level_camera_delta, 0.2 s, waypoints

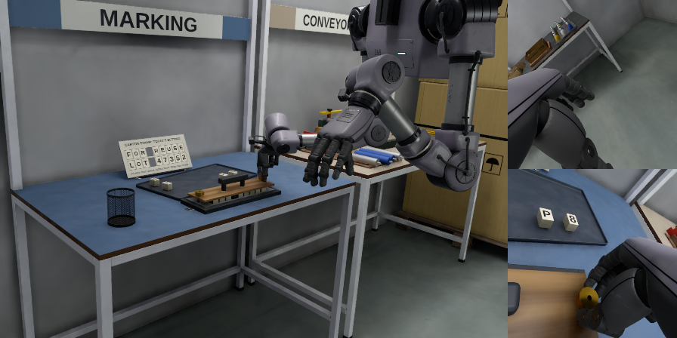R 56 445 1572, 0 100 0, -16 0 99, 24, tips 15 28 124, 22 69 126, 5 66 126, -12 43 56, -28 40 51. L 167 240 891, 0 100 0, 77 1 64, 96, tips 15 12 123, 26 -105 124, 5 -106 125, -16 -106 122, -40 -102 103. Base. Camera 501, 1 26 97, 100 -5 0

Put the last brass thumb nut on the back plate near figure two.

R500500500500443500509t500495500i500505500m500506500r500499503l500499502 L500500500t500500500m500500500 B500500500
